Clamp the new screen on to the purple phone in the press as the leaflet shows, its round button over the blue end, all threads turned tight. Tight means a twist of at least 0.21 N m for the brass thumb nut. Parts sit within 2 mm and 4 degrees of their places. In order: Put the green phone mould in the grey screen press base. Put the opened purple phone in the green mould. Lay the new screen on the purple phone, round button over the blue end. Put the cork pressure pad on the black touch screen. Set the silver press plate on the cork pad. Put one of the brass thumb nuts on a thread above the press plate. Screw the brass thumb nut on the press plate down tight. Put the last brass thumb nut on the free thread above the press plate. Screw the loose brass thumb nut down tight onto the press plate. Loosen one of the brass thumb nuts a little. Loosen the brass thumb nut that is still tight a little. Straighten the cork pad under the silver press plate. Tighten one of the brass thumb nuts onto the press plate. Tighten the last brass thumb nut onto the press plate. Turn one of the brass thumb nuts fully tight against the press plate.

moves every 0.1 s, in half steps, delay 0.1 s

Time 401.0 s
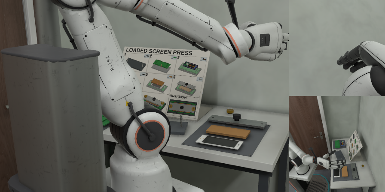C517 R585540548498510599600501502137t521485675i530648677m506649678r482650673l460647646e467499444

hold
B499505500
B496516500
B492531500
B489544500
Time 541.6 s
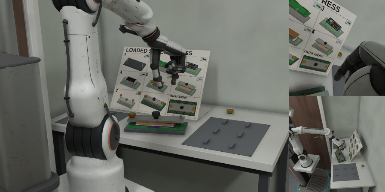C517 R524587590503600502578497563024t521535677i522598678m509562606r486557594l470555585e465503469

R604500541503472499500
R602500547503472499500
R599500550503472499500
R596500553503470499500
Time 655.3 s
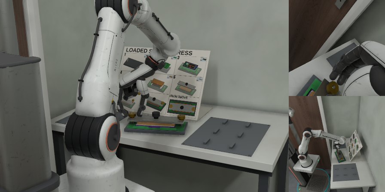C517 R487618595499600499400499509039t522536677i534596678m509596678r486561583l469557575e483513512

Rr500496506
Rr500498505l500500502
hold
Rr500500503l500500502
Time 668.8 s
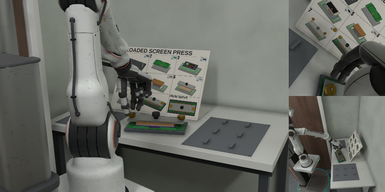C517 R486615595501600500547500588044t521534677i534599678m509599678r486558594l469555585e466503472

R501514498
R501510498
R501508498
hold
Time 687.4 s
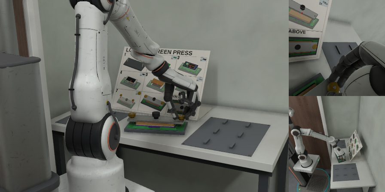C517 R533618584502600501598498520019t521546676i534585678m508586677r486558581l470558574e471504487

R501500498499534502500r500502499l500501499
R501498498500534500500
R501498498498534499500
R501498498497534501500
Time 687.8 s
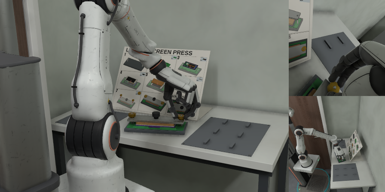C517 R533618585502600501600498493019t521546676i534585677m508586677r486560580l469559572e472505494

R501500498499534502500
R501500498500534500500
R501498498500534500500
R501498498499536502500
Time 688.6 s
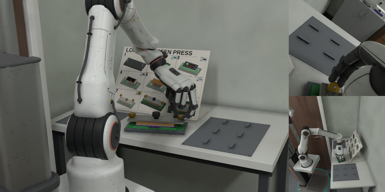C517 R533617585502600500582499443019t520546676i534585677m508586677r486560580l469560572e476511510

R499498497499530502500
R499498497499516502500
Rt503512497i499495499m500494498
Rt501503500i500499500m500498500
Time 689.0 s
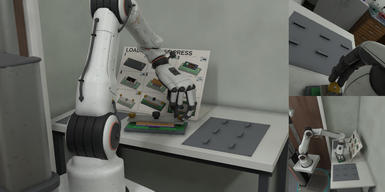C517 R534617585502600499569498427019t519546676i534585677m508586678r486560580l469560572e479514515

Rt500499500i500501500m500501500
Rt500498500i500501500
Rt500498499i499502499m500501499
Rt500498500i499502500m500502500
Rt501494500i499507500m500507500r500499502l500499502
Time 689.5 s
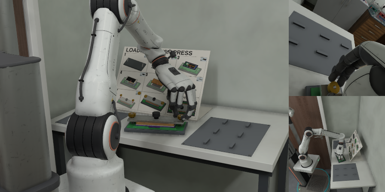C517 R533617585501600499569498427024t519543676i534589678m508589678r486560580l469560572e479514515

Rt501492501i500511500m500510500r500498506l501496504
Rt501493500i500509500m500507500r500499505l500498506
Rt501496500i500504500r500498509l502497506
Rl501499507
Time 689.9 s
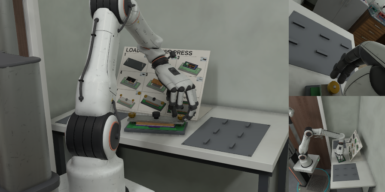C517 R533617585501600499569498427041t520536677i534598678m509598678r486559585l469556576e479514515

Ri500499500r500499506l501499506
Rl500500503
Rr500500502l500500502
hold
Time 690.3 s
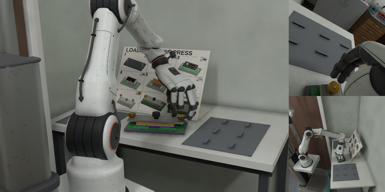C517 R533617585501600499569498427043t521535676i534598678m509598678r486557593l470555584e479514515

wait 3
R501498496
hold
R501498496
hold
hold
R497476497t500499500i500501500m500501500
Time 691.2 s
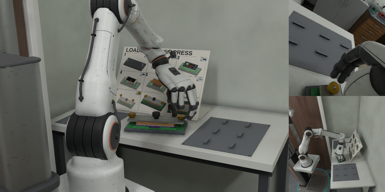C517 R534617585501600499569498427043t521535676i534598678m509598678r486557594l470555585e479513515

R492454499
R482448502500492500500
R473456504500484500500
R469466504500474500500
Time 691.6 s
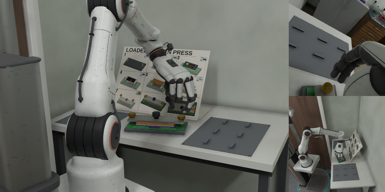C517 R531609585501600499572498430044t521534676i534599678m509599678r486557594l470555585e477512512

R472476503500466500500
R474484502500464500500
R473486504502462501500
R472488503502464501500
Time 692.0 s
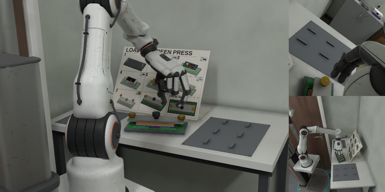C517 R524604587501600499587498451045t521534676i534599678m509599678r486557594l470555585e473508504

R472490503500464500500
R471492505500462500500
R472494503502464501500
R472494503502464501500
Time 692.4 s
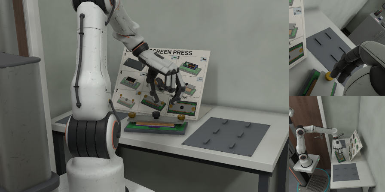C517 R518603588502600499597498478045t521534676i534599678m509599678r486557594l470555585e470505496

R472494503502464501500
R472496503502464501500
R472496503502464501500
R473498504500464500500
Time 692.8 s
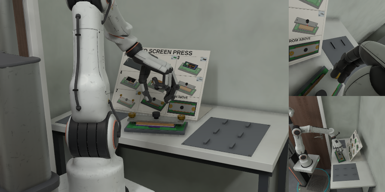C517 R511602589501600500600499506045t521534676i534599678m509599678r486557594l470555585e468504487

R473498504500464500500
R471498505502462501500
R471498505502464501500
R472500503502464501500
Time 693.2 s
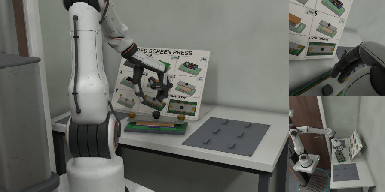C517 R504602591502600500593498537045t521534676i534599678m509599678r486557594l470555585e467503478

R473500504501464503500
R473502504501464503500
R473502506502464501500
R473504504502462501500
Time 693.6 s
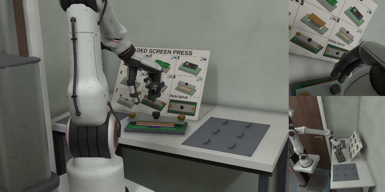C517 R498603592502600500579499562045t521534676i534599678m509599678r486557594l470555585e466503472

R473506504501462503500
R475508504501464503500
R475510506502466501500
R473520504502470501500
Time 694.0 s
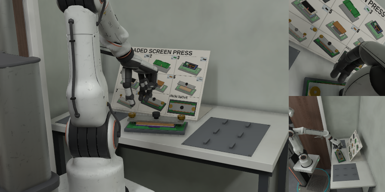C517 R491606594502600500558499582045t521534676i534599678m509599678r486557594l470555585e466503469

R471530505501476503500
R478536503501486503500
R489534501
R496520499
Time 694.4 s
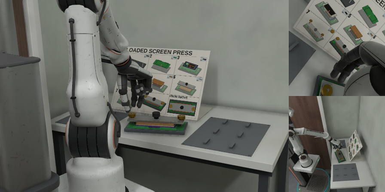C517 R487613595502600500547499588045t521534676i534599678m509599678r486557594l470555585e466503471

hold
R501500498
hold
hold
R503504499
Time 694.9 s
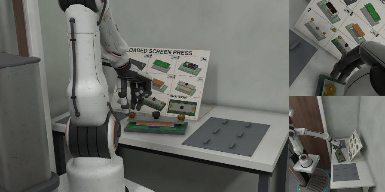C517 R486614595501600501548499588045t521534676i534599678m509599678r486557594l470555585e466503472

R503510499
R503514499
R502512501
R503508499
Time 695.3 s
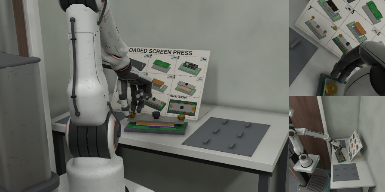C517 R487617595501600501548499588045t521534676i534599678m509599678r486557594l470555585e466503474

R501506498
R501506498
R501506498
hold
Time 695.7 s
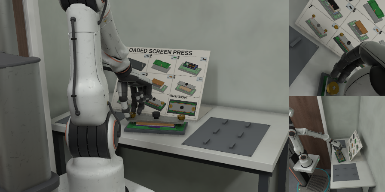C517 R487618595501600501548499588045t521534676i534599678m509599678r486557594l470555585e466503474

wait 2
Rt501505500i500496500m500495500
hold
Ri500496500m500495500
Rt500503500i500496500m500495500
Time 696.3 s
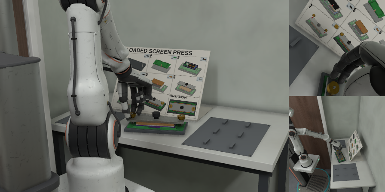C517 R487618595501600501548499588036t521538676i534596678m509595678r486557594l470555585e466503474

Rt500503500i500496500m500495500
Rt500503500i500496500m500495500
Rt500504500i500496500m500495500
Rt500504500i500496500m500495500
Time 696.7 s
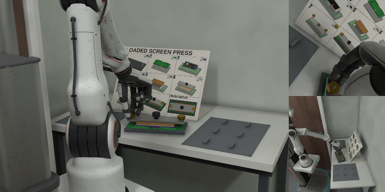C517 R487618595501600501548499588028t522541676i534591678m508589678r486557594l470555585e466503474

Rt500504500i500496500m500495500
Rt500499500i500496500m500499500
Rt500505499i499498500m500497499
Rt501518495i498493498m500491496r500500497l501501497
Rt503530490i498488495m500486493r500500496l501501496
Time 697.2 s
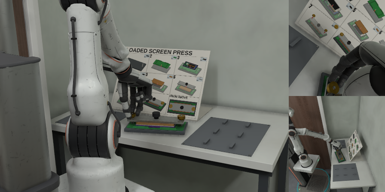C517 R487618595501600501548499588023t522542677i534587678m509586679r486557594l470555585e466503474

Rr500500496
Rt503529490i498486495m499485493r500500496l501501496
Rr500500496
Rt503529490r500500496l501501497
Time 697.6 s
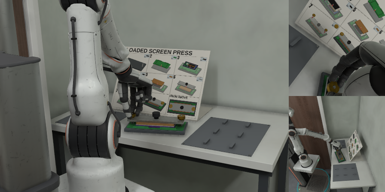C517 R487618595501600501548499588019t521545676i534586677m509584678r486557588l470557579e466503474

Rt504530489m499485493r500501496l500501497
Rt504531489i498485495r499501496l500501497
R501498498500508500500m499484493r499501496l500501497
R501498498500522500500t504532489r499501497l500501497
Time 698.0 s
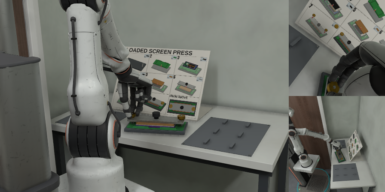C517 R487618595501600501548499587019t521546676i534586677m509584678r486558583l470558575e466503475

R498498499500532500500r500502497
R498500499500538500500
R500500500500538500500
R501500498498536499500m499483492r499502499l500501499
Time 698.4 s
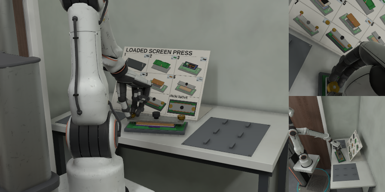C517 R487618595501600501568499573019t520546676i534586677m508585678r486560580l469559573e466503478

R499500497498536499500
R498500499499538502500
R501500498499536502500
R501500498498536499500
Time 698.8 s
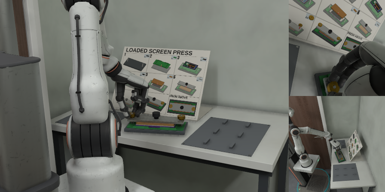C517 R487618595501600501584499555019t520546676i534586678m508585678r485561579l469560572e466503483

R498500499498538499500
R498500499497538501500t506532488i496484494
R499500497497536501500
R499502497498536499500
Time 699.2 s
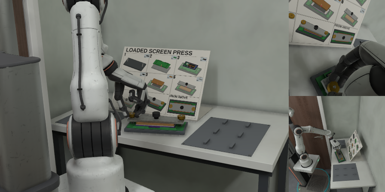C517 R487618595501600500596499529019t520546676i534586678m508585678r485561579l469560572e465504491

R499502497498536499500
R499502497499536502500
R499502497499536502500
R501502498497538501500
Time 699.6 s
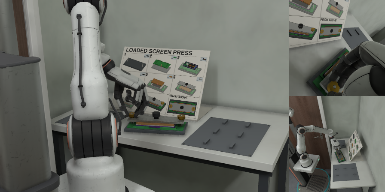C517 R487618595501600500600499499019t521546676i533587678m508584678r485561579l469560572e463507501

R501502498497538501500
R499502497499538502500
R499502497499536502500
R501502498497536501500
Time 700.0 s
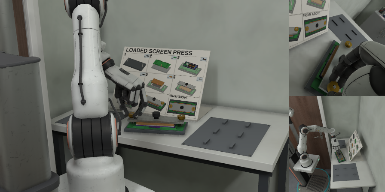C517 R487618595501600500596499471019t521546676i533587678m508584678r485561579l469560572e463510509

R501502498497536501500
R499502497499538502500
R499502496499538502500
R499502496499538502500
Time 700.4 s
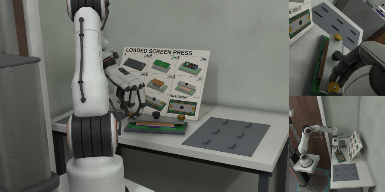C517 R487618596501600499586499449019t519546676i533586677m508586678r485561579l469560572e463512515

R499502496499532502500t510531489i497484495
R501502496499522502500
R503502499499516502500
R503502499499514502500i497482494m501487494
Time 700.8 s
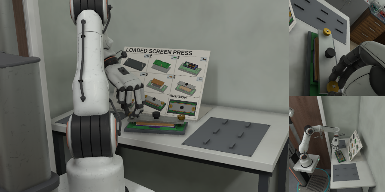C517 R486618595501600499573499431017t521546676i534587678m507582677r485561579l469560572e464515520

R503502499499512502500
R503502499499512502500
R504502499500510500500
hold
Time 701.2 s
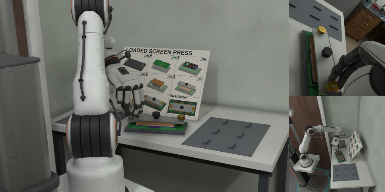C517 R486618595500600499565499424017t521546676i535587678m509582677r485561579l469560572e464517522

hold
R501498498500500500500
hold
hold
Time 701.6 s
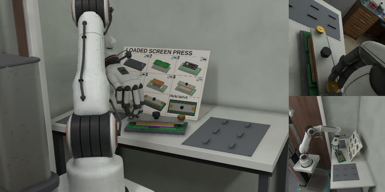C517 R486618595501600499564498423017t522546676i535587678m509582677r485561579l469560572e464517522

hold
R501498498
hold
hold
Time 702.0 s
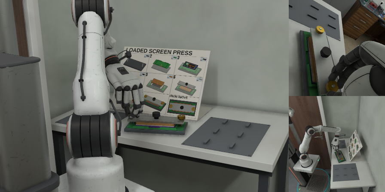C517 R486618595501600499564498423017t522546676i535587678m509582677r485561579l469560572e464517522

hold
Rt505529489m499488494
Rt502515496i498491498m500494498
Rt499500500i500500501m501500500r501500500l499500500
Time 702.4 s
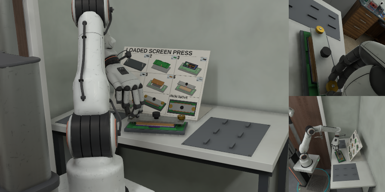C517 R486618595501600499564498423018t523546676i535587678m509582677r485561579l469560572e464517522

Rt500499500i500501500m500501500
Rt500499499i500501499m500501499
Rt500498499i500502499m500502499
Rt500497500i500503500m500503500r499500500l501500500
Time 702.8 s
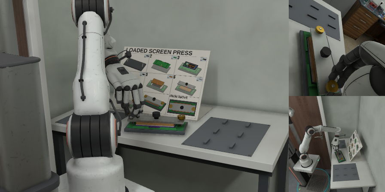C517 R486618595501600499564498423023t522544676i535590678m509585678r486561579l467560572e464517522

Rt500491501i499509500m500513500r499497504l502498504
Rt499491501i499510500m500517500r500497509l502496507
Ri499506500m500511500r500498506l501498505
Rm500503500r500499503l501498507
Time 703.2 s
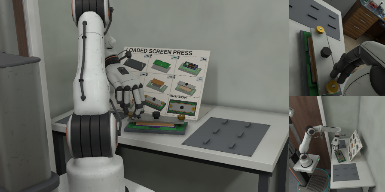C517 R486618595501600499564498423045t522535677i534600678m509601678r486558587l469556578e464517522

Rr500500503l501499506
Rm500499500
R503500499499480502500r500500503
R504502499501450503500r500500503
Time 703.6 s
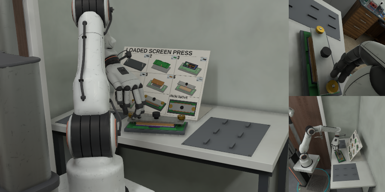C517 R486618595501600499565498424045t521534677i534599678m509600678r486558590l470555584e464517522

R503502499501432503500r500500503
R501502498502428501500r500500503
R501502498502426501500
R501502498502426501500
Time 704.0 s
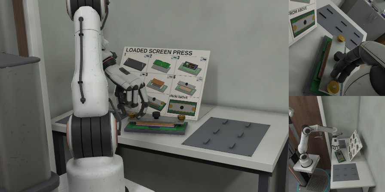C517 R487618595500600498594499466045t521534677i534599678m509600678r486557593l470555584e463511512

R499500497502428501500
R499500497502428501500
R501500498501428503500
R501500498501428503500
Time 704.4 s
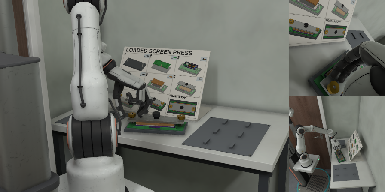C517 R487618595501600498598500521045t521534677i534599678m509600678r486557594l470555584e464506497

R501500496504428501500
R501500496504426501500
R501498496503432503500
R503498499503440503500
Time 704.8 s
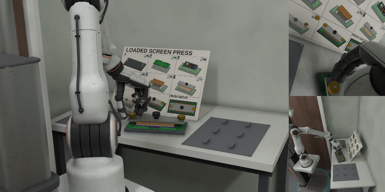C517 R486618595500600498568502573045t521534677i534599678m509599677r486557594l470555584e466503479

R503496499504450501500
R503496499504468501500
R503496497504488501500
R503498497504498499500
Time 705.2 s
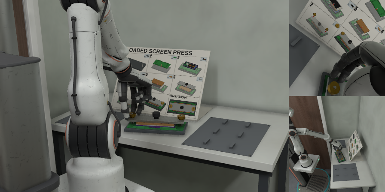C517 R486618595500600499547501588045t521534677i534599678m509599678r486557594l470555584e467503476

hold
R501498498
hold
Rt500505500i500495500m500496500
hold
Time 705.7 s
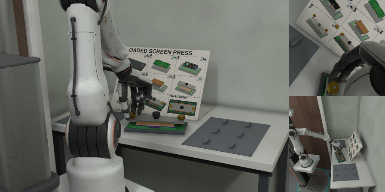C517 R487618595501600500547500588045t521534677i534599678m509599678r486557594l470555584e466503474

Rt500505500i500494500m500496500
Rt500504500i500494500m500496500
Rt500504500i500494500m500496500
Rt500504500i500494500m500496500
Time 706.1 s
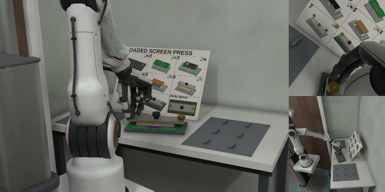C517 R487618595501600500547500588031t522540677i534591678m509593678r486557594l470555584e466503474

Rt500504500i500494500m500496500
Rt500504500i500494500m500496500
Rt499501500i499499499m500496500
Rt500500499m500496500
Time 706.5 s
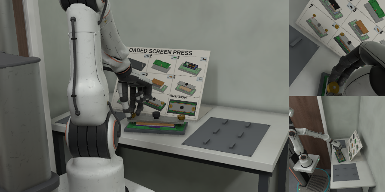C517 R487618595501600500547500588023t522544677i535586679m509588678r486557594l470555584e466503474

Rm500495500
Rt501510498i499493499m500497499r500500499
Rt502521494i498488497m500493496r500500496l501501497
Rt502525493i498486496m500491495l501501496
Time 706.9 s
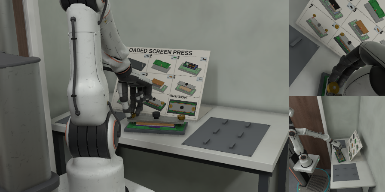C517 R487618595501600500547500588022t522544676i534587678m509586678r486557594l470555584e466503475

Rr500500496
Rr500500496l501501496
Rr500500496
Rr500501496l500501497
